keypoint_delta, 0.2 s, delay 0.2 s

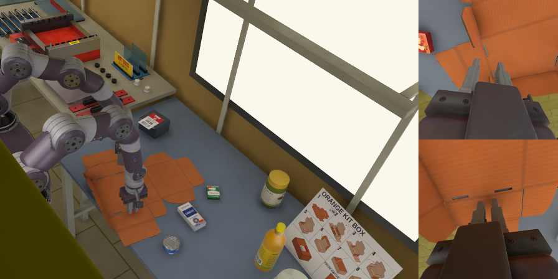R -70 1327 1054, 1 100 1, 86 -2 52, 15. L -145 1259 1250, 0 100 1, 7 0 -100, 33. Base. Camera 1358, 12 65 75, 98 -17 0

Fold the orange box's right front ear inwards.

R480504410513500507489500492 L488516456484499491516500507 B500500500
